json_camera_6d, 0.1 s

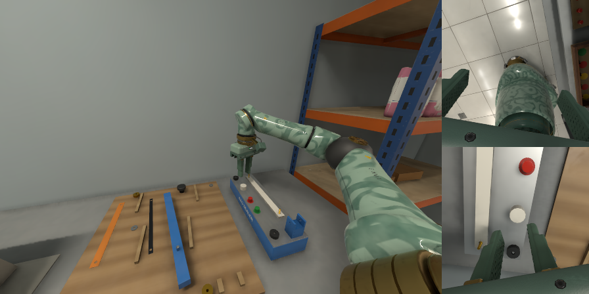R 91 97 577, 0 94 35, -80 21 -56, 30. L -369 417 -82, 6 95 30, 25 -31 92, 110. Base. Head -46 20. Camera 425, 0 -94 -35
{"right": {"position": [0.091, 0.097, 0.577], "rotation": [0.602, 0.280, -0.748, -0.799, 0.210, -0.564], "gripper": 0.030}, "left": {"position": [-0.369, 0.417, -0.082], "rotation": [-0.966, -0.026, 0.258, 0.253, -0.307, 0.917], "gripper": 0.110}, "base": [0.000, 0.000, 0.000], "head": [-0.799, 0.355]}

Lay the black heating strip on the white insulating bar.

{"right": {"position": [0.075, 0.101, 0.568], "rotation": [0.718, 0.244, -0.651, -0.696, 0.251, -0.673], "gripper": 0.030}, "left": {"position": [-0.369, 0.417, -0.082], "rotation": [-0.966, -0.026, 0.257, 0.253, -0.307, 0.917], "gripper": 0.110}, "base": [0.000, 0.000, 0.000], "head": [-0.799, 0.355]}
